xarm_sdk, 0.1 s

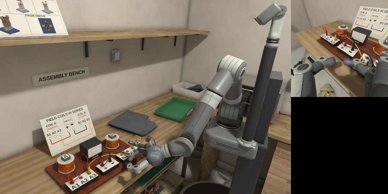R 402 562 95, 80 42 -42, 46 -89 0, 20, tips 0 -23 158, 30 122 159, 0 21 160, -30 125 157. Base. Camera -45 1245 743, 45 -82 -36, -87 -50 5
arm.set_servo_cartesian([402.1, 562.3, 95.1, 179.8, -65.1, 27.9])
arm.set_gripper_position(113)
arm.move_thumb(0.0, -22.8, 158.2)
arm.move_index(30.3, 122.2, 159.2)
arm.move_middle(0.0, 20.8, 160.3)
arm.move_ring(-30.3, 124.7, 157.1)
base.move(0.0, 0.0, 0.0)

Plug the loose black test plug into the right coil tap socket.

arm.set_servo_cartesian([398.6, 563.3, 94.8, 179.8, -65.1, 27.8])
arm.set_gripper_position(110)
arm.move_thumb(0.0, -22.7, 158.2)
arm.move_index(30.3, 125.8, 155.8)
arm.move_middle(0.0, 20.6, 160.7)
arm.move_ring(-30.3, 124.9, 157.0)
